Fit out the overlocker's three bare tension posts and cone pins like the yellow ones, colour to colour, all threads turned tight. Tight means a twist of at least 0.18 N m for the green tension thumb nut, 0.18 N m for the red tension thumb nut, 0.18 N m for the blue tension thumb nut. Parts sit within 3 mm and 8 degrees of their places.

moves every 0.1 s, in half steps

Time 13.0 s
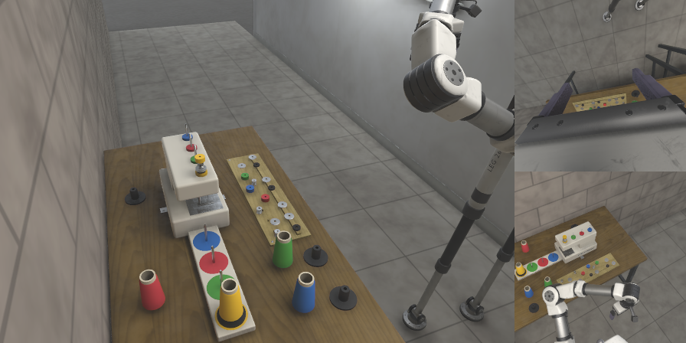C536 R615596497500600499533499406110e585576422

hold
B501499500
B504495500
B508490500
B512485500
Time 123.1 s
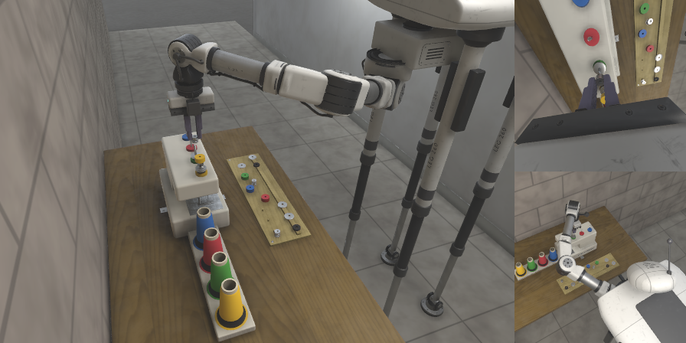C536 R457634467500600500595500532014e542589441

R496512501
hold
hold
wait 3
R500502500
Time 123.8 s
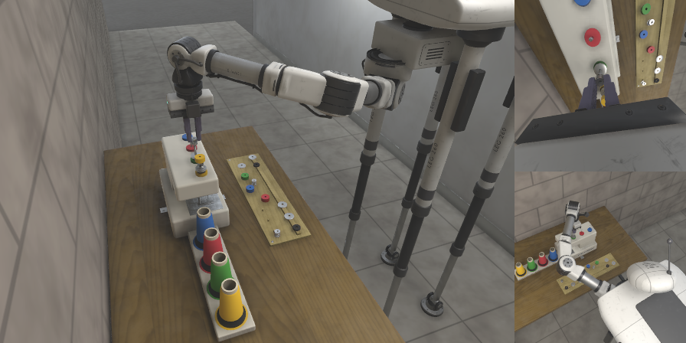C536 R457635467500600500595500532014e542590441

R500506500
R500508500
R500510498
R500510498
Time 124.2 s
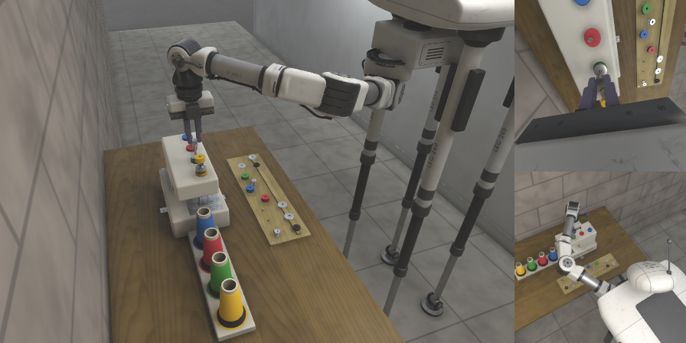C536 R457637467500600500595500532014e542591441

R500510500
R500510500
R500510500
R498510500
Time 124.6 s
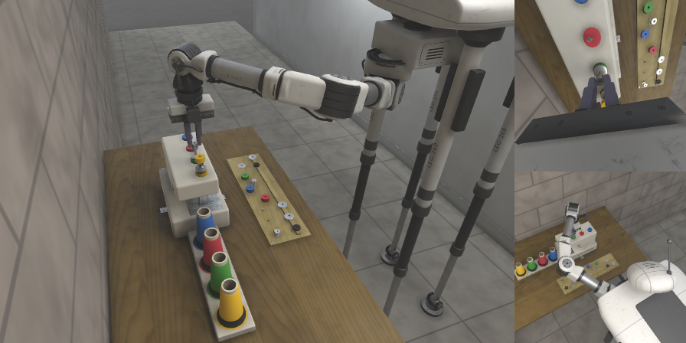C536 R457639467500600500595500532014e542592441

R500510500
R500510502
R500510500
R500510500
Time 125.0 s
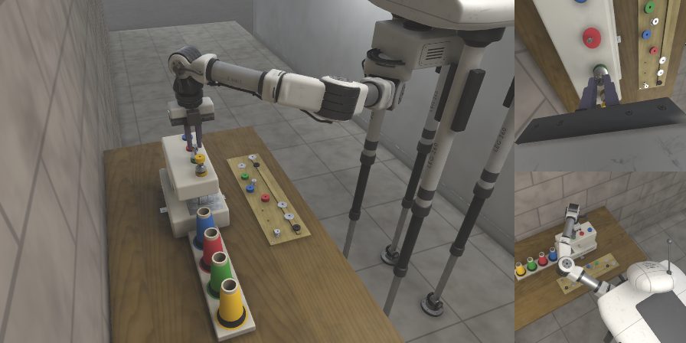C536 R457641467500600500595500532014e542592440

R500510500
R500510500
R500510500
R500510500
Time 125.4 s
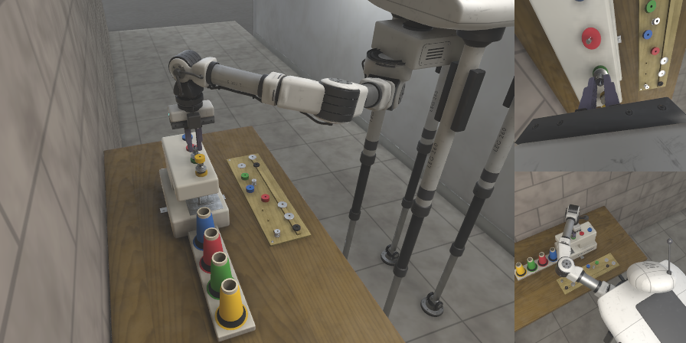C536 R457643467500600500595500532014e542594440

R500506500
hold
hold
R500500500500500500510
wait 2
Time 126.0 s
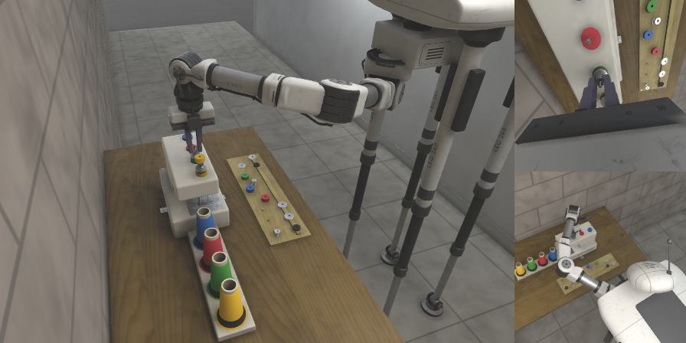C536 R457644467500600500595500532014e542594440

hold
hold
hold
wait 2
R500482500
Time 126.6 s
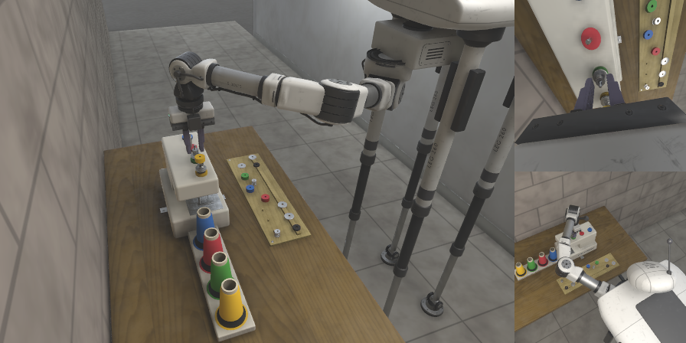C536 R457644467500600500595500532024e542594440

R500462500
R503460503
R510470510500500500513
R524484526
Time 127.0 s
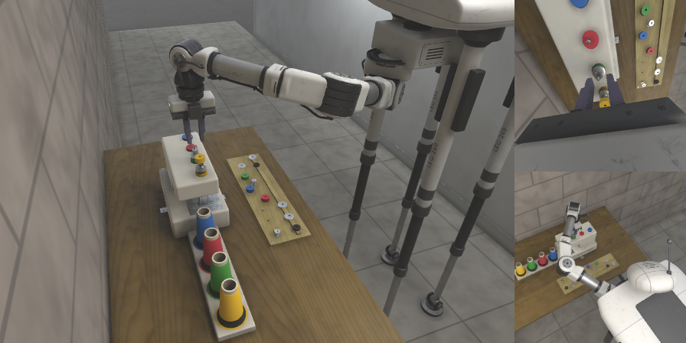C536 R458636469500600500595500532024e542590441

R538498543
R549524555
R552546561
R551566557
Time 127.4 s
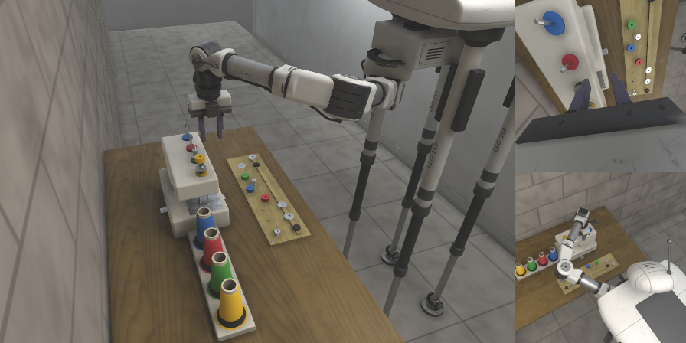C536 R469643481500600500595500532037e547590438

R546574552
R543580546
R538584545
R538586543
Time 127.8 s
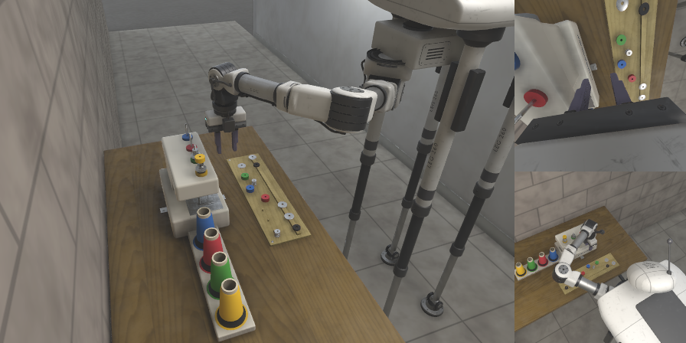C536 R478661491500600500595500533037e548596435

R538586543
R538586543
R535584542
R532576536
